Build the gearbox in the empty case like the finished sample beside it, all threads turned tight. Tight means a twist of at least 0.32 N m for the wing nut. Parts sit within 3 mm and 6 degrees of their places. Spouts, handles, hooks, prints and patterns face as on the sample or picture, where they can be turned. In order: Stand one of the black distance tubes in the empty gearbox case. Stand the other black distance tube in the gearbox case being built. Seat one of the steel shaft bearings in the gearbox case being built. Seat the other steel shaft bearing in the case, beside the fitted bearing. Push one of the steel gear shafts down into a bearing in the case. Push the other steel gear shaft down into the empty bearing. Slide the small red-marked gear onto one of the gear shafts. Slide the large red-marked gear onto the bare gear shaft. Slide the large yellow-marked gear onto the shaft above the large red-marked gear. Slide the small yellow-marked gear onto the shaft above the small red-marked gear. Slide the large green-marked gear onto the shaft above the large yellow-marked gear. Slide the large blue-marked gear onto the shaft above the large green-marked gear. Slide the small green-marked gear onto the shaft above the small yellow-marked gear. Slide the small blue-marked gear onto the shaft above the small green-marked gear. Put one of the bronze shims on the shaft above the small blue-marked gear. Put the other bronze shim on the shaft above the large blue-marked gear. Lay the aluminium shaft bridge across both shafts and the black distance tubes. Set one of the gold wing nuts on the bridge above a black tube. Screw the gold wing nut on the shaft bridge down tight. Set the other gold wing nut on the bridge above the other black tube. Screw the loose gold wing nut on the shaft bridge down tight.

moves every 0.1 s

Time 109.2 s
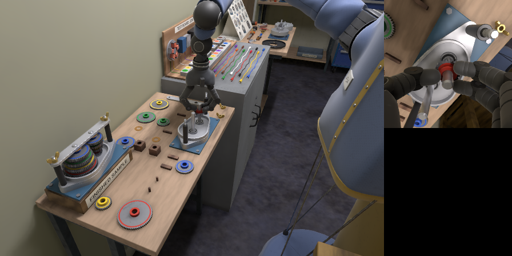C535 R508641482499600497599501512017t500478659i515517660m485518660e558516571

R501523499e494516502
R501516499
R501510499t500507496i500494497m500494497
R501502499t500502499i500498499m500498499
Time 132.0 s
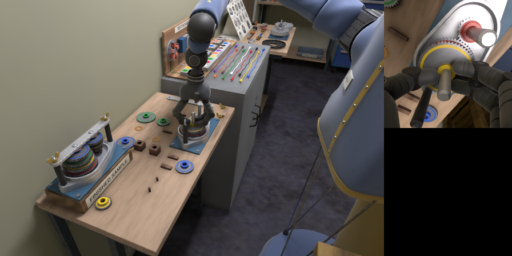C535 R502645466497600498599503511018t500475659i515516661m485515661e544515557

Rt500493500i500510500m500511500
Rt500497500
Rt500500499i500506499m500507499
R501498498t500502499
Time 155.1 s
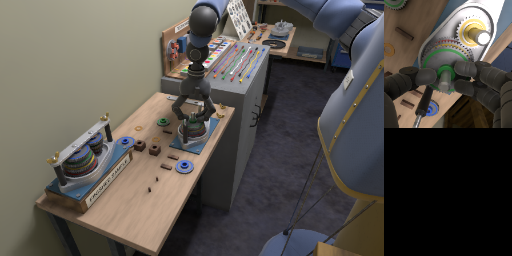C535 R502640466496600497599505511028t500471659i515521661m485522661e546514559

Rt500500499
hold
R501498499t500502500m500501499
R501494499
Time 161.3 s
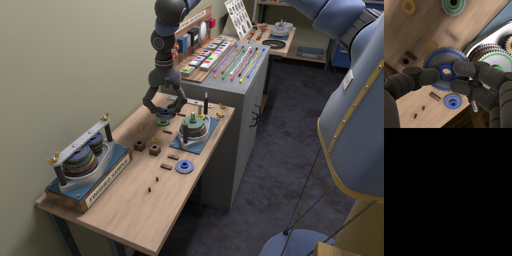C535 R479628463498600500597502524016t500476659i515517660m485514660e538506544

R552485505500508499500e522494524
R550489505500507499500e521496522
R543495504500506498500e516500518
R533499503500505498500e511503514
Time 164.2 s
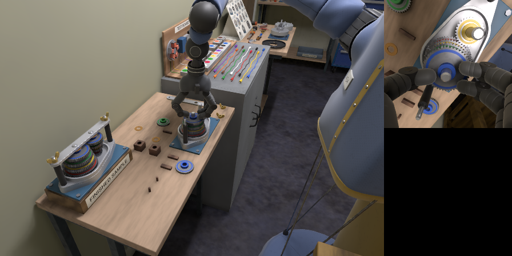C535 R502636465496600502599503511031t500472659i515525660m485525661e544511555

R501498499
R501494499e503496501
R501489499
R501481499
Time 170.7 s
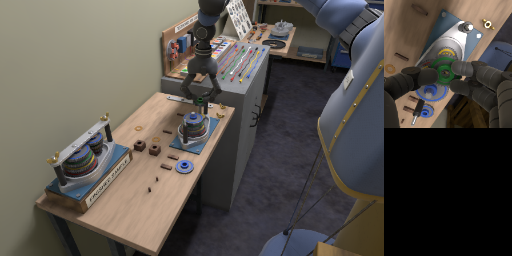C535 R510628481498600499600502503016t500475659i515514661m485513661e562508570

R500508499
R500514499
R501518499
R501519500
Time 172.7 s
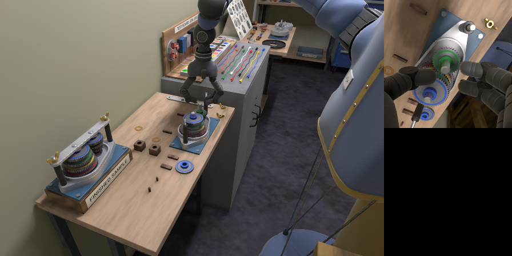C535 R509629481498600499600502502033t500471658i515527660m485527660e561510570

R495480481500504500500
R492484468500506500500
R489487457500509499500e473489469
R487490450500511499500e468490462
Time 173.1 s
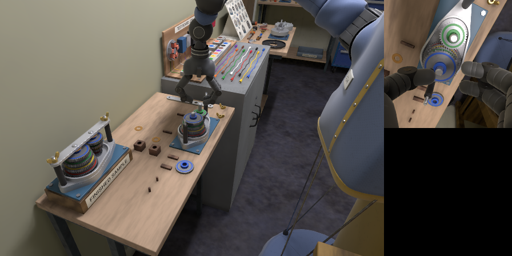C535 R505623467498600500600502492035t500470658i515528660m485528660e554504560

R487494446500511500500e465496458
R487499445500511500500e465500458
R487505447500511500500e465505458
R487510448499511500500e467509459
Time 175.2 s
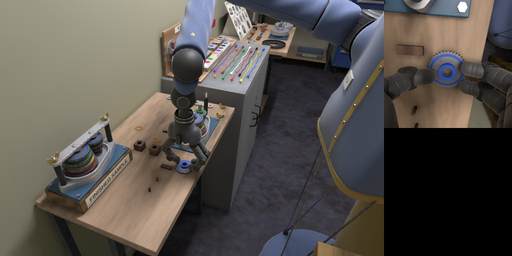C535 R493658423500600499592500461033t500472659i515527660m485527660e516526518

R501503499t500505500i500495500m500495500
Rt500503500i500495500m500495500
Rt500497500i500495500m500495500
Rt500497500i500495500m500495500
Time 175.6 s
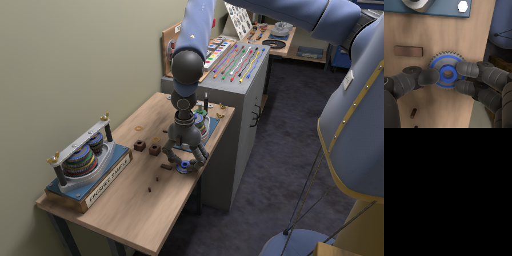C535 R493659423500600500592500461022t500476659i515520660m485521660e516527518

Ri500495500m500495500
Ri500495500m500495500
Ri500494500m500495500
Ri500494500m500495500
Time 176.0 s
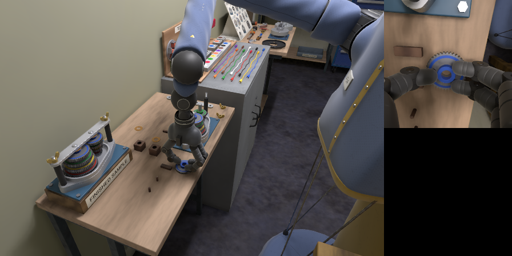C535 R493659423500600500592500461019t500473659i515514661m485515660e516527518

Ri500499500m500495500
Rt500507498i500497498m500498498
Rt500515494i500492495m500493495
Rt500517492i500489493m500490493
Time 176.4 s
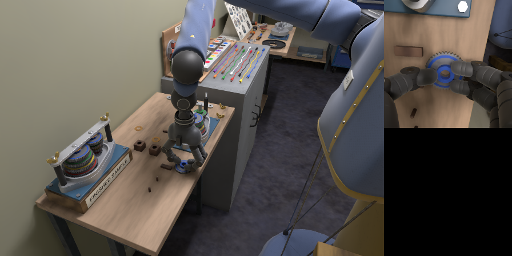C535 R493659423500600499592500461017t500475659i515514661m485514661e516527518

R501498499t500516492m500488493
R501496499i500487492
R501493499m500487492
R500489499t500516492i500486492
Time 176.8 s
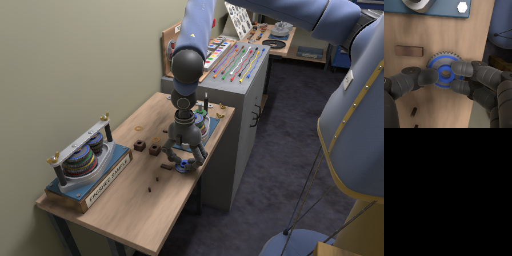C535 R494658423500600500592500461017t500475659i515514661m485514661e516526518

R500483499
R501477499t500517490i500486491m500486491
R501468500t500519489i500484490m500484490e508480504
R502461503t500520489e512475507
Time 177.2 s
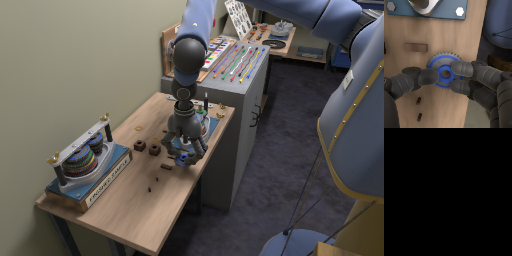C535 R494649423499600499592500461016t500475659i515514661m485514661e518520519

R503454508e516472512
R506452515e520472519
R507453523e524473526
R510458529e527477531
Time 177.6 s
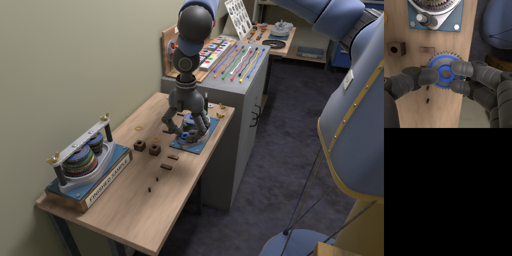C535 R496630430499600499592501461016t500476659i515514661m485515661e527507527

R511466536e530482535
R512472542e532487539
R513480546e533490540
R514486548e538480535
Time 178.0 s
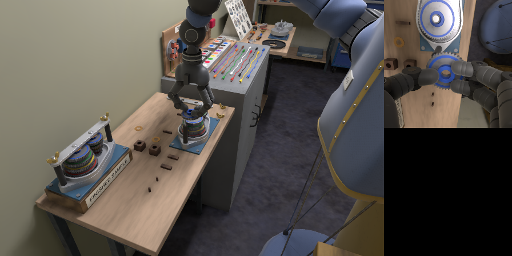C535 R501618448499600499592501461016t500476659i515514661m485515661e541500543

R514494549e538484534
R514499549e535498537
R514506548500500499500e532510539
R513511546e528514535
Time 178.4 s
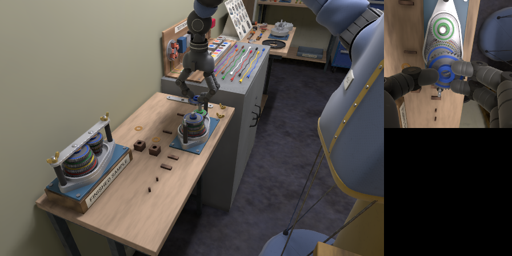C535 R506618469500600499592500461016t500476659i515514661m485515661e557498559

R511516536
R507517524
R504515512
R502510504
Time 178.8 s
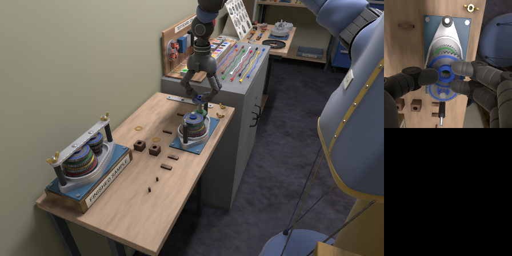C535 R510626481500600498592499461016t500476659i515514661m485515661e563504568

R501504500
hold
hold
R501499499501500501500
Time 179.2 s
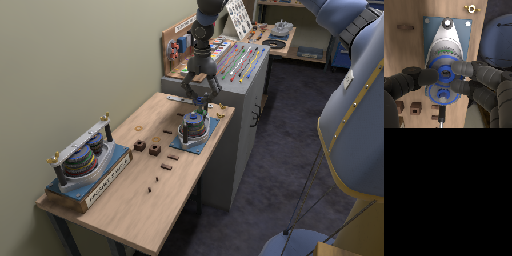C535 R510627481500600499592499461016t500476659i515514661m485515661e562505569

R500500499502500502500
R500502498502500502500
R501504498501500502500
R501507499
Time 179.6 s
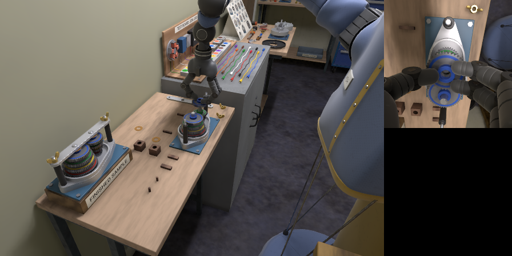C535 R509629481498600501592503461016t500476659i515514661m485515661e561505568

R501510500
R500513499e495508500
R500514499
R500511499
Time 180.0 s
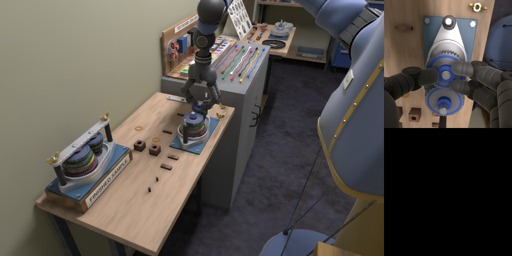C535 R509635482497600501592503461016t500476659i515514661m485515661e559508567

R501507499t500515492i500487492m500487492
Rt500505498i500495498m500495498
R501497499t500499500i500501500m500501500
Rt500498500i500502500m500502500
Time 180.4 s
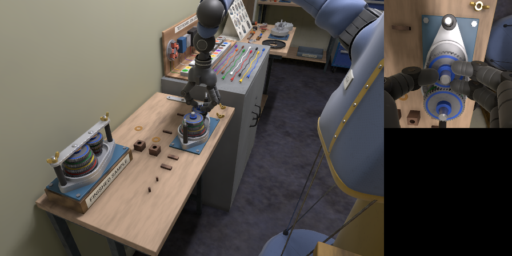C535 R509637482497600501592503461017t500475659i515514661m485515661e558509568

Rt500496500i500504500m500504500
Rt500494500i500509500m500509500
Rt500496499i500511499m500510499
Rt500500499i500508499m500507499
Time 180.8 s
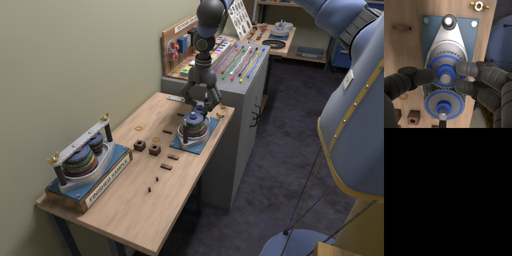C535 R509636482497600501592503461030t500470659i515522661m485522661e558509568

R501497498t500502499i500504499
R501493498t500503500
R501487499
R500479499
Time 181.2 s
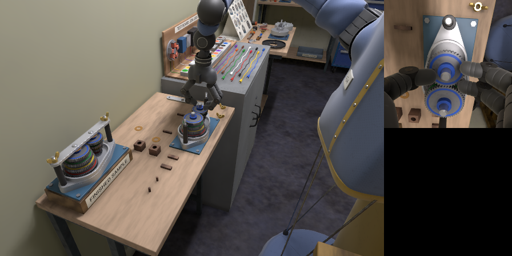C535 R509634482497600501592503461031t500473658i515526660m485526660e559508568

R498476498t500498500i500502500m500502500
R488480498501498500500t500498500e502489495
R477488499501496499500e494493491
R464498499500495499500e486501489
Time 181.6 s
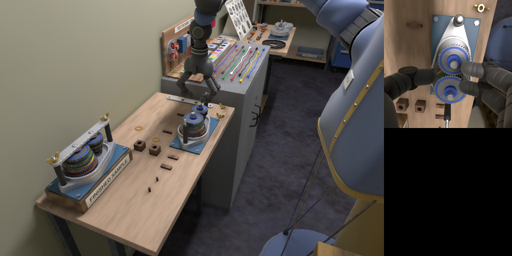C535 R504626481497600501593503464034t500471658i515528660m485527660e560503565

R455506499500493499500e480506486
R450512500500492500500e475510482
R448515499500492500500e473512481
R449518499500492501500e472514480
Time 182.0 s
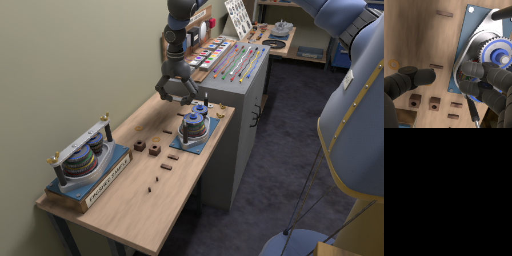C535 R483631482500600500596501474034t500471658i515528660m485528660e549506558

R450521500500492501500e472517479
R450523500500492501500e471519477
R451525499501493501500e471519475
R453528499501493501500e471521474
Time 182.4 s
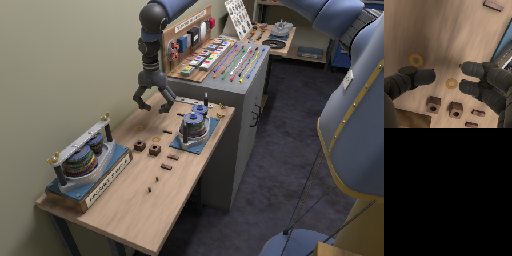C535 R464639482500600500599500484034t500471658i515528660m485528660e537513547

R457530498500493501500
R465529499500494501500
R476526500501496501500
R487519499
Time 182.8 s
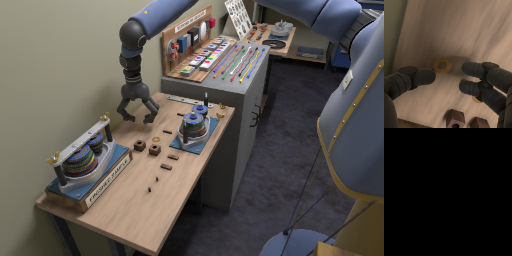C535 R446653482501600500600499493034t500471658i515528660m485528660e527521537

R495512498500499502500
R499505498
R500501499
hold
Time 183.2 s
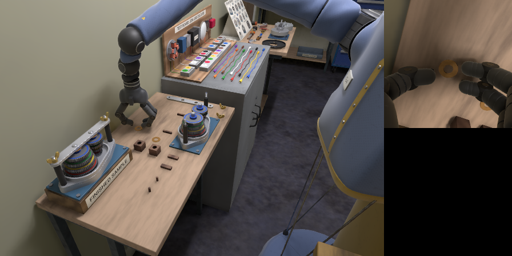C535 R444657482500600500600500494034t500471658i515528660m485528660e526524537

R501499499
R501499499
R501503499
R502507499
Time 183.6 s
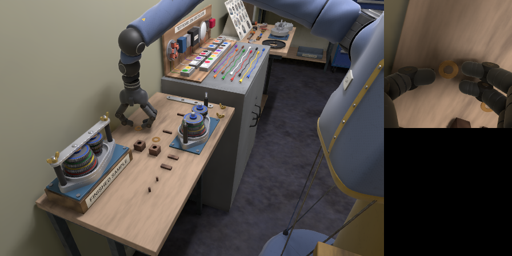C535 R444658482500600500600500494034t500471658i515528660m485528660e526525537

R502509499
R501508499t500506500i500495500m500495500
R501505499
R501502499t500505500i500495500m500495500
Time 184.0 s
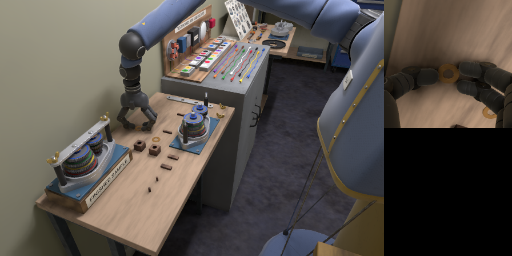C535 R444662482500600500600500494025t500476659i515524660m485524660e525527537

Rt500503500i500495500m500495500
R500500499i500495500m500495500
Rt500502500i500495500m500495500
Rt500498500i500499500m500499500
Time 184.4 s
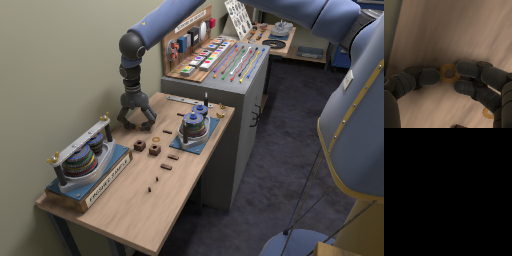C535 R444662482500600500600500494020t500477659i515520660m485520660e525527537

Rt500501499i500499499m500499499
Rt500502498i500499499
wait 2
R501498499
R501496499
R501493499
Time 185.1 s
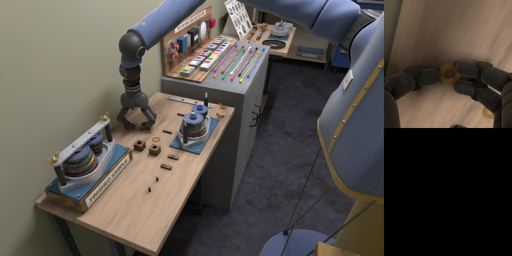C535 R444661482500600500600500494020t500477658i515520660m485520659e525527537

R501489499
R504484499e503491500
R508479499
R518473499
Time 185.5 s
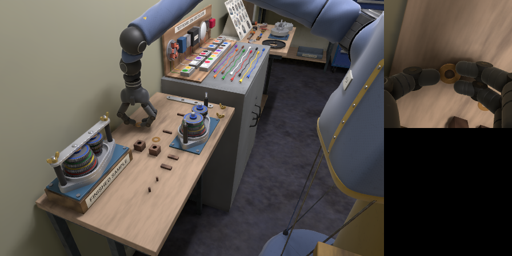C535 R446656482499600500600501494020t500477658i515520660m485520659e527522538

R528470499
R537468499
R542469498e524480522
R545471499500500500500e526481523
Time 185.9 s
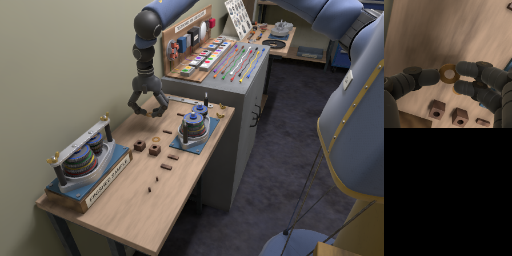C535 R460643482499600500600501494020t500477658i515520660m485520659e536513547

R547472499e527483524
R548474499e527485523
R549476498e527486522
R550479498500500499500e527488521
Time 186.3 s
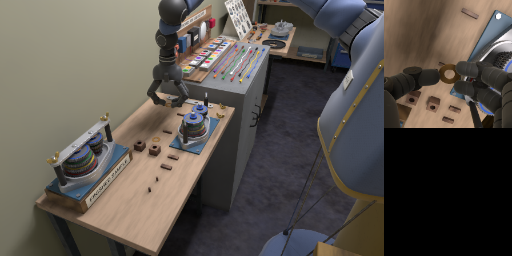C535 R477634482497600500600503494020t500477658i515520660m485520659e549506556

R551480499e527490521
R550484499e526493521
R546489499500500499500e523496518
R537498499500500499500e516500514
